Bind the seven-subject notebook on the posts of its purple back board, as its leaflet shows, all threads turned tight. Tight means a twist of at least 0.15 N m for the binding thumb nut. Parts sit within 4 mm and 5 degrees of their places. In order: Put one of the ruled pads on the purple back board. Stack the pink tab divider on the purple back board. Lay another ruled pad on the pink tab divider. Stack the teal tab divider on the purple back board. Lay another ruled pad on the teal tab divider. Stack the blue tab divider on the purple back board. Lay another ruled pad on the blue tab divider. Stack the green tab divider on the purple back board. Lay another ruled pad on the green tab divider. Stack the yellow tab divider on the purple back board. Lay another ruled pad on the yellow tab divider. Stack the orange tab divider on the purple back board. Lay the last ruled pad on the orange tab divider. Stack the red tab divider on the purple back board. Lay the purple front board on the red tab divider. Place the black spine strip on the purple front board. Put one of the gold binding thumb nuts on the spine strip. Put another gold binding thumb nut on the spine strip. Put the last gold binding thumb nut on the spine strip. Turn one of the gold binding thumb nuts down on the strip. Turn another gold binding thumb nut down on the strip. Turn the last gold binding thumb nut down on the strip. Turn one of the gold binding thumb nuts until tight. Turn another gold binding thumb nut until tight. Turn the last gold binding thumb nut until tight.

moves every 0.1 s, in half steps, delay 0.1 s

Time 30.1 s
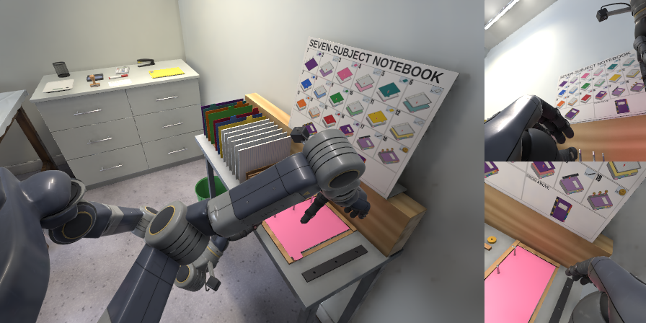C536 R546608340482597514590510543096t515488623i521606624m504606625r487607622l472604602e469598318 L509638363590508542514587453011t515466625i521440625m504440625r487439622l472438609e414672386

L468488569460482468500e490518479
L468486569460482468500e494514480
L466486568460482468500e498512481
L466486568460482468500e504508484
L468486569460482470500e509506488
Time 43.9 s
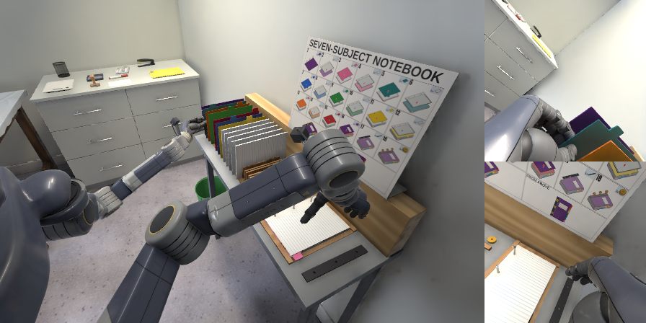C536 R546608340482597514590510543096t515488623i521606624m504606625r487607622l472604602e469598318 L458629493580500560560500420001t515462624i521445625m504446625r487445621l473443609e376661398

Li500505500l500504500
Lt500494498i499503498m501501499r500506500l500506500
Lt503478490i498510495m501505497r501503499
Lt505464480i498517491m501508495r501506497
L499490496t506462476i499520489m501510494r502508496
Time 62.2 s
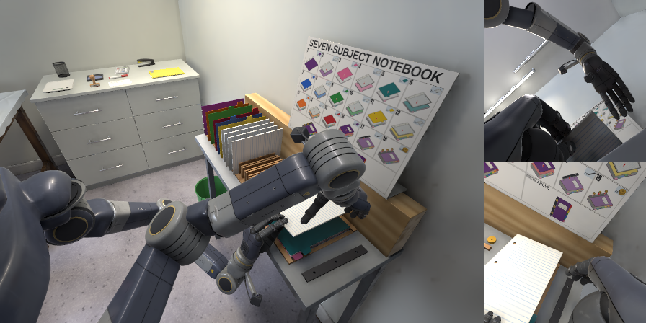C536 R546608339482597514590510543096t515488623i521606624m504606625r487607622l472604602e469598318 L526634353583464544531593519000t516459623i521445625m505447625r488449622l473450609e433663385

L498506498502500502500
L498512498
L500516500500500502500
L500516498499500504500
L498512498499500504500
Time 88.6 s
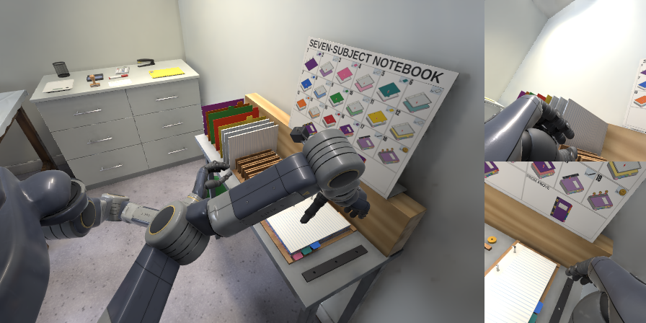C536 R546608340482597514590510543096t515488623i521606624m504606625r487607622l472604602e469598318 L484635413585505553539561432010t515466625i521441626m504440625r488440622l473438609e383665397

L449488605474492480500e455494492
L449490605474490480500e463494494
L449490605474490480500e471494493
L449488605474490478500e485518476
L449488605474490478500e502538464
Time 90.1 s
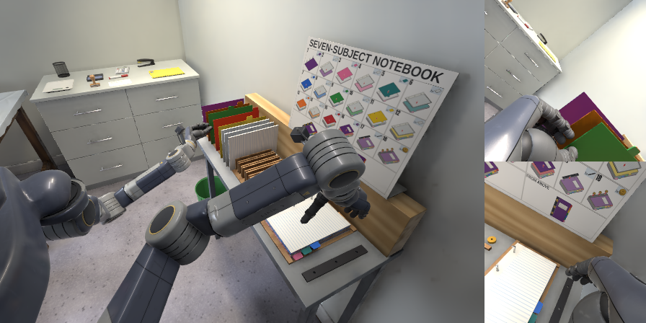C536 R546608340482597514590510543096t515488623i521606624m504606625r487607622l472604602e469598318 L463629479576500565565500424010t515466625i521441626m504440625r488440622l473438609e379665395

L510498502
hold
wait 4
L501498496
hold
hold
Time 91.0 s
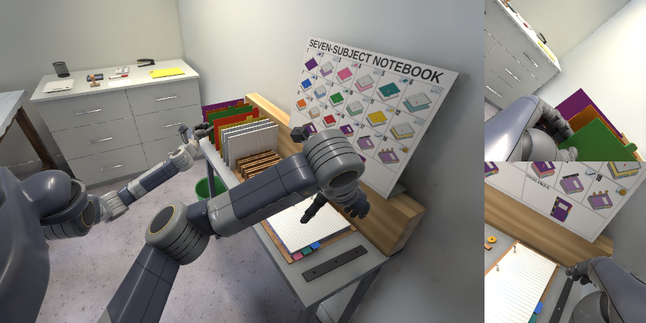C536 R546608340482597514590510543096t515488623i521606624m504606625r487607622l472604602e469598318 L465629479576500566566500424010t515466625i521441626m504440625r488440622l473438609e382664397

hold
Lt500494500i500506500m500505500r500506499l500504501
hold
Lt500494500i500507500m500505500r500506500l500505500
L498496498t500495500i500505499m500506500r500504500l500506500
L498488498t502484494i500510496m500504498r500507500l500508500
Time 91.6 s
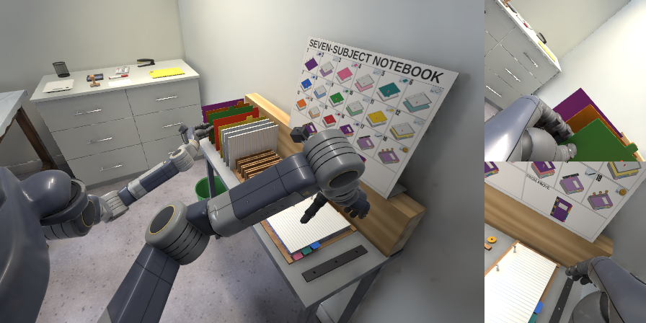C536 R546608340482597514590510543096t515488623i521606624m504606625r487607622l472604602e469598318 L465630479576500566566500424000t515461625i521447626m504446626r488446622l473443609e382664397

L497474497t504469485i499517492m501507496r500505498
L495452497t506458474i498523488m501509494r501507497e497474522
L493426494502502500500t506461475r501508496e497460532
L493402494502504500500t506461476i498525487m501511494l500502499e497448538
L493384496504506501500i498526487e498436543
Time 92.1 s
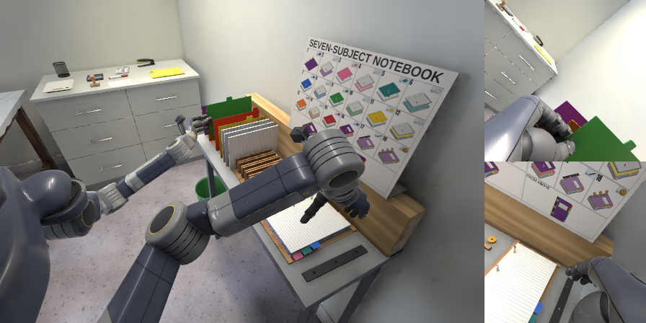C536 R546608340482597514590510543096t515488623i521606624m504606625r487607622l472604602e469598318 L464617479576500565565501424000t515457624i521447626m504447625r487447622l472450610e381659401

L493376494507510504500l500502499e497428540
L496378491509512504500e494426536
L502396482515510506500e494440525
L510422465523506509500i498527485m500509495r501503499e496460516
L521454443532504513500
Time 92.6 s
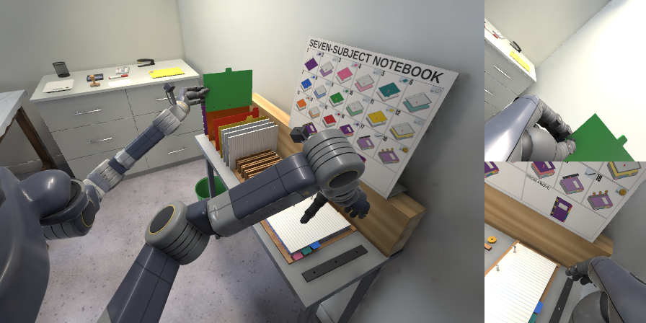C536 R546608340482597514590510543096t515488623i521606624m504606625r487607622l472604602e469598318 L465585475582497557557515419000t516458624i521447626m505449624r487451621l473452608e379639412

L532486423542502516500
L538508412547500517500e506538485
L542518405549498517500e506538485
L544522399551498520500e508540483
L545524400553500520500e508536483
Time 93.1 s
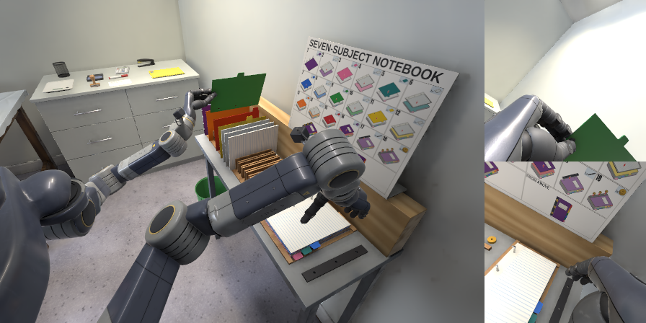C536 R546609340482597514590510543096t515488623i521606624m504606625r487607622l472604602e469598318 L475585454583489555552553433000t516458624i521447626m505449624r488451621l473452608e380645409

L545524400553500518500e507526487
L545524400553500518500e508514494
L545524400551498520500e511506498
L545526402549498519500e514500501
L547530402544500516500t504461477i498527486m500508496r501504498e521498505
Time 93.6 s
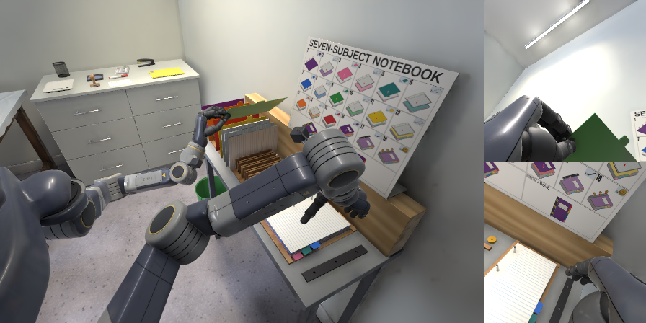C536 R546608340482597514590510543096t515488623i521606624m504606625r487607622l472604602e469598318 L488592426585481549538587469000t516458624i521447626m505449624r488451621l473452608e382651407

L547538400536500512500e532502503
L549544400528500511500e545510500
L549550400521500509500e555518494
L550554399517500506500e563524486
L550554397515500506500e568524481
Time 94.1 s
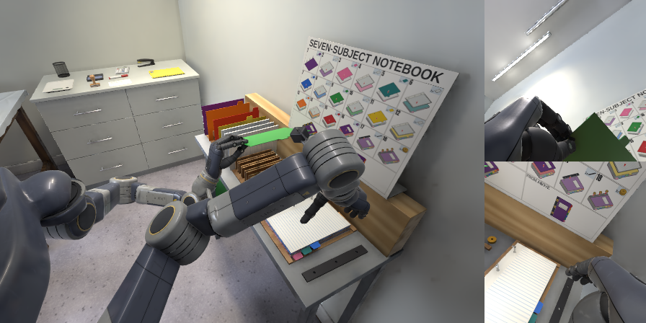C536 R546608340482597514590510543096t515488623i521606624m504606625r487607622l472604602e469598318 L502604399587478544527596495000t516457624i521446626m505448624r488451621l473452608e392653406

L550556399513500505500e569524475
L549558400513500505500e570522471
L550558399513500505500
L550556399513500505500t503462477i497529485
L546552406513500505500
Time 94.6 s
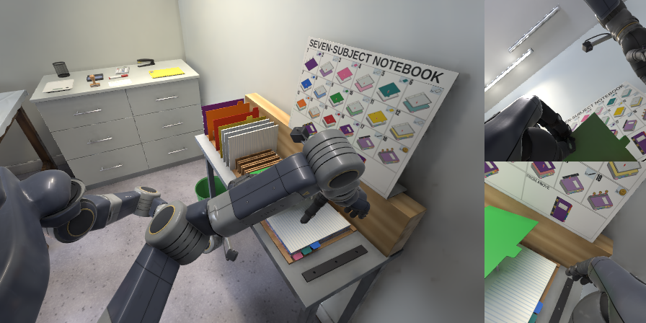C536 R546608340482597514590510543096t515488623i521606624m504606625r487607622l472604602e469598318 L517621371588477542522597508000t516457624i521446626m505448625r488451621l473452608e412660399

L540544417511500505500
L529534435509502504500
L518524455505502503500
L510512476504500501500
L504504491
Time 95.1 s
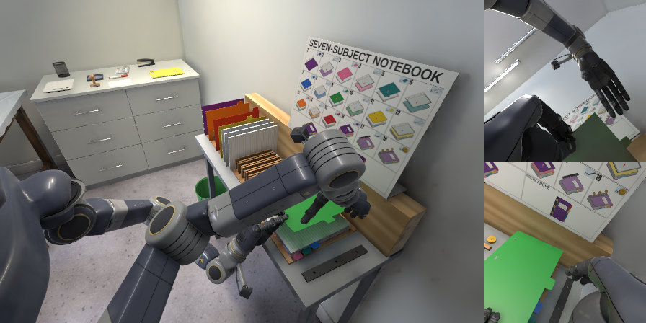C536 R546608340482597514590510543096t515488623i521606624m504606625r487607622l472604602e469598318 L526631353589476539519597516000t516457624i522447626m505448625r488451621l473452608e426664389

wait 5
L498498500
hold
hold
L497506497
L495516497
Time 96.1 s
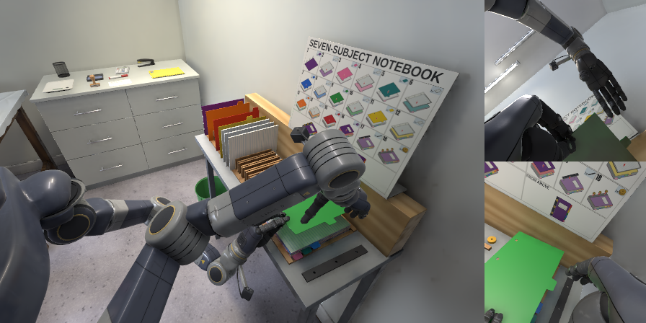C536 R546608340482597514590510543096t515488623i521606624m504606625r487607622l472604602e469598318 L526631353589476539519597516000t516457624i522447626m505448625r488451621l473452608e426664389

L495524497500498498500
L495526497
L497524497m499507496r501505497
L498518498500500502500
L498512498499500504500
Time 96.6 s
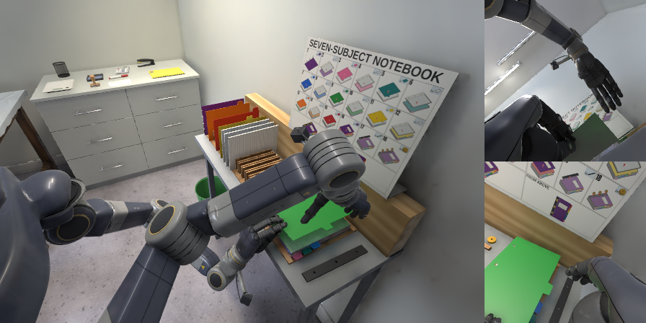C536 R546608340482597514590510543096t515488623i521606624m504606625r487607622l472604602e469598318 L525637353588475540519597517000t516457624i522447626m505448625r488451621l473452608e426666387

L498508500499500504500i497529484m500506497
L498504500
hold
hold
hold
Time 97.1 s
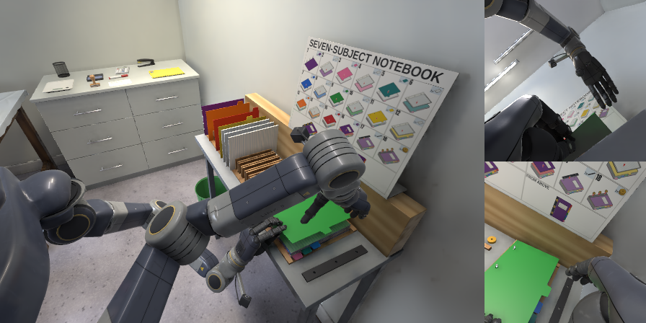C536 R546608339482597514590510543096t515488623i521606624m504606625r487607622l472604602e469598318 L525640353589478540517597516000t516457624i521447626m503449624r488451621l473452608e425666387

L498502500493500503500t501469483i498525488m501504499r500503498
L498504498487500505500t499476488i498521490m501501500r500502499
L498504498482500508500t498480491i499518492m501501500
L498502498478502514500t498483493i498517493
L498500500476502517500t498484494i499515494m500501500l500499500
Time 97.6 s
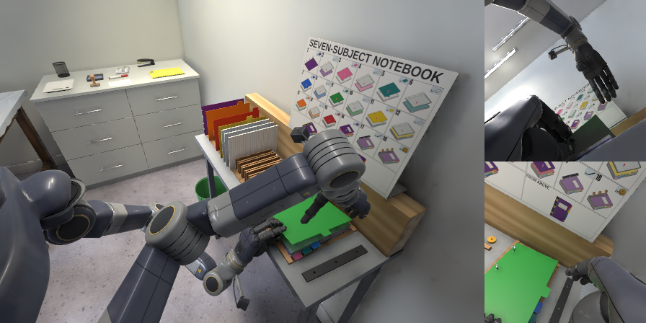C536 R546608339482597514590510543096t515488623i521606624m504606625r487607622l472604602e469598318 L525641352590490541510599502000t514459624i517448626m504448625r488449621l472452608e424669385

L498500502474502517500t500486495m499500500
L497500503476502517500t500486495i503513495r501503499
L499500504476502517500t500486495i502511496e495508495
L499500504480502514500t500486495i501510496m501500500
L500500502485502511500t499487495i499508497r500503498l500499501
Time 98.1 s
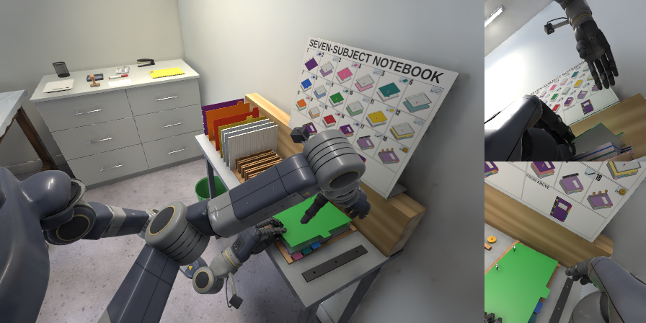C536 R546608339482597514590510543096t515488623i521606624m504606625r487607622l472604602e469598318 L525642353591513539495598480000t514461625i521450626m503447626r488448622l473451608e421672382

hold
Li499507497
hold
Lt500487496r501503499l500501500
L496500499t500490497i500505498r501502499
L483500492t500497499i500502499r500501500
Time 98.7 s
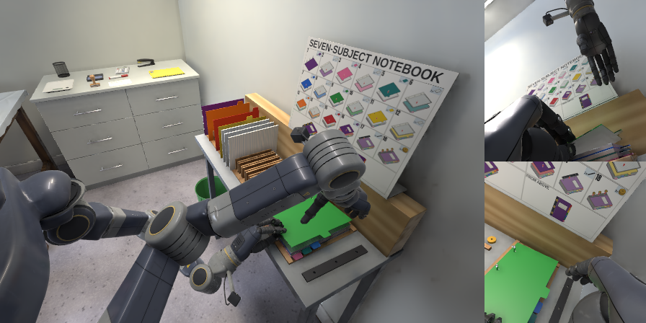C536 R546608339482597514590510543096t515488623i521606624m504606625r487607622l472604602e469598318 L525643353591517538492597476000t514461625i521449625m504447626r488448621l473451609e421672382

L468496489498500500500t500501500i500499500m500499500r499499500l500499500
L452488501495500495500t500503500i499499500m500498500r500498500l500497500
L444482522490496490500t500503500i500497500m500496500r500496500l499495500
L444482547481492483500t500507500i500491500m500493500r500492500l500490500
L446482566472488477500t500504500l500491500e454510502
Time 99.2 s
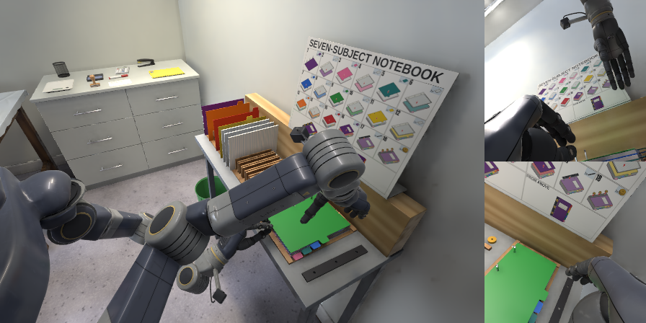C536 R546608339482597514590510543096t515488623i521606624m504606625r487607622l472604602e469598318 L515640356591514539498595470004t514464625i521447626m504444626r488445622l473447609e414675381

L449484581465486474500e459510499
L453486588462484471500t501500500l500495500e463512494
L456488593460484468500
L456486595460484466500
L456486595460482468500
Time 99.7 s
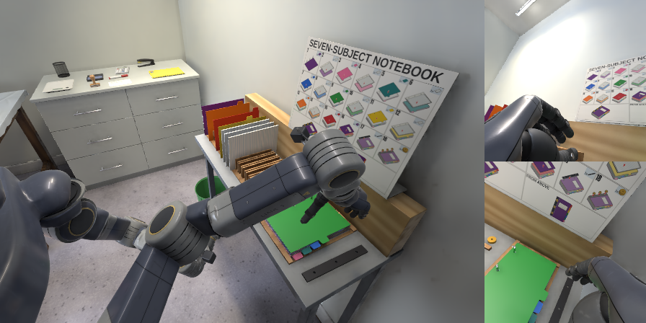C536 R546608340482597514590510543096t515488623i521606624m504606625r487607622l472604602e469598318 L501636380588504548529576441013t515467625i521439626m504439626r487439622l473437609e402679380

L454486592460482468500
L455486590462484469500e494506492
L456486593462484469500e502500500
L456486593460482468500e508498502
L457486591460482470500e515494507
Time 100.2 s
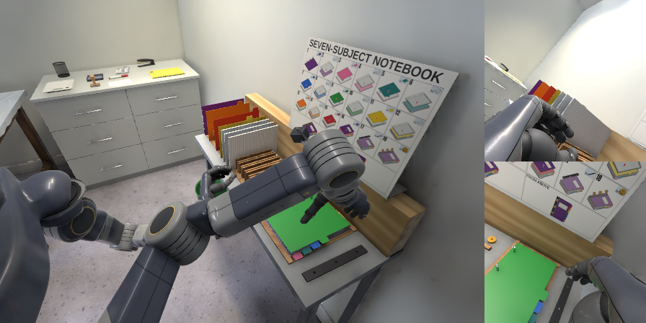C536 R546608340482597514590510543096t515488623i521606624m504606625r487607622l472604602e469598318 L488632407579498561557536427013t515467625i521439626m504439626r487439622l473437609e398681377

L465486580465486474500e519490517
L476488570472488477500e522486521
L492490554479490483500
L506492538486494491500
L519496525
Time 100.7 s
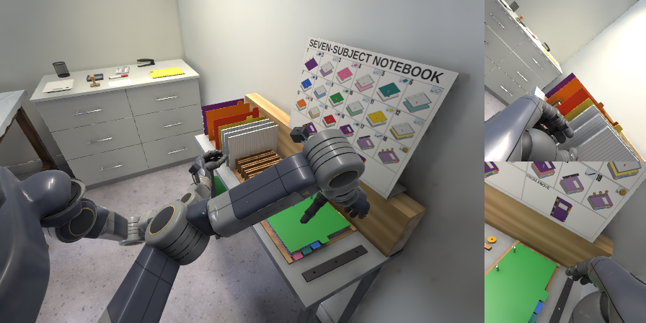C536 R546608340482597514590510543096t515488623i521606624m504606625r487607622l472604602e469598318 L481630427571499570570502429013t515467625i521439626m504439626r487439622l473437609e403678381

L527498516
L528498511
L523498507500500500500
L515498506
L510498502
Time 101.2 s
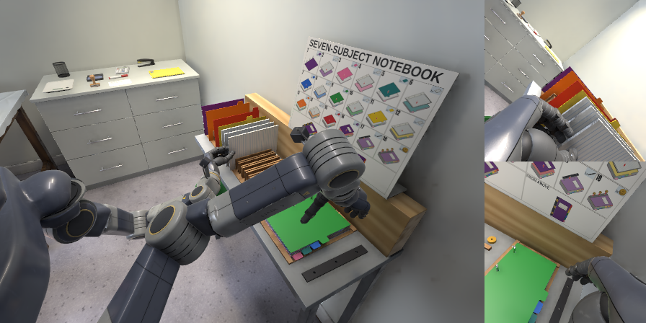C536 R546608340482597514590510543096t515488623i521606624m504606625r487607622l472604602e469598318 L488629432571500571571500429013t515467625i521439626m504439626r487439622l473437609e409675385

hold
L500498498
Lm500500499
hold
Lt500494500i500505500m500505500r500504500l500504500
Lt500493499m500504500r500505500l500505500
Lt500493499i500506499m500505500r500505500l500505500
Lt500494500i500506500m500505500r500505500l500505500
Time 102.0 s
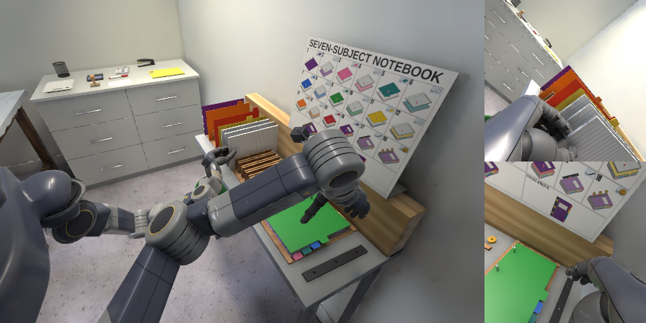C536 R546608340482597514590510543096t515488623i521606624m504606625r487607622l472604602e469598318 L489630432571500570570500429004t515462625i521443626m504443625r487443622l473441609e410674385

Lt501500500i500503500m500505500r500501500l500505500
Lt501493497i500504498m500502499r501502499l500506500
Lt503476489i499511494m500505496r501504498
Lt505462479i499518491m501508495r501506498l500502500
L498494498t506460476i498521489m501510494r501506498
